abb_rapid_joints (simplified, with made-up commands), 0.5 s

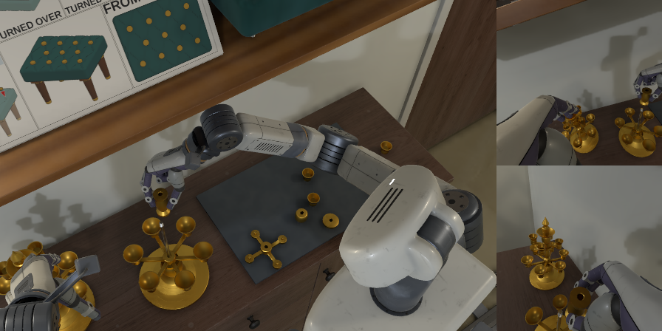R joints 66 9 -48 97 58 -84 47, 528 111 342, -22 38 -90, 87 50 0, 20, tips 15 28 124, 24 62 125, 6 64 125, -10 42 56, -22 42 51. L joints 85 85 -34 113 105 -95 41, 400 361 521, 0 -34 -94, -100 0 0, 96, tips 15 12 123, 21 -106 124, 4 -106 125, -13 -107 122, -28 -104 102. Torso joints 750. Base. Camera -28 391 1351, 41 -39 -83, -68 -73 1
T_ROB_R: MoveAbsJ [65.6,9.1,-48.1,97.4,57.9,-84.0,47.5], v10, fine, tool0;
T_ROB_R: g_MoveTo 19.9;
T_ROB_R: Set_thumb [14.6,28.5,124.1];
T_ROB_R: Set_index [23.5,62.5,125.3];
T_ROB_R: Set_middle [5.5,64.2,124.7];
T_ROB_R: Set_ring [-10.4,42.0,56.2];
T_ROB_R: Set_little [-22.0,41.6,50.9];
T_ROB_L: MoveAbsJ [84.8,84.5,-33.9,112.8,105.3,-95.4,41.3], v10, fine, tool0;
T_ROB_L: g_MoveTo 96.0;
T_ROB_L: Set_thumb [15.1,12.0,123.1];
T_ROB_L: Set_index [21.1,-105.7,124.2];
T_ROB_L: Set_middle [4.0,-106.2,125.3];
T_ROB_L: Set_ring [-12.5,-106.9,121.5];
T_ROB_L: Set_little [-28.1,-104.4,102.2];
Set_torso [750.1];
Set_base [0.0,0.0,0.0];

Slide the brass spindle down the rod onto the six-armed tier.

T_ROB_R: MoveAbsJ [66.8,6.6,-50.2,97.5,56.0,-85.7,50.0], v50, fine, tool0;
T_ROB_R: g_MoveTo 5.3;
T_ROB_R: Set_thumb [18.1,55.2,114.3];
T_ROB_R: Set_index [21.2,47.8,120.2];
T_ROB_R: Set_middle [5.4,51.8,119.6];
T_ROB_R: Set_ring [-10.6,42.3,56.0];
T_ROB_R: Set_little [-21.5,41.2,51.2];
T_ROB_L: MoveAbsJ [84.8,84.6,-33.9,112.8,105.4,-95.3,41.3], v10, fine, tool0;
Set_base [0.0,0.1,0.0];
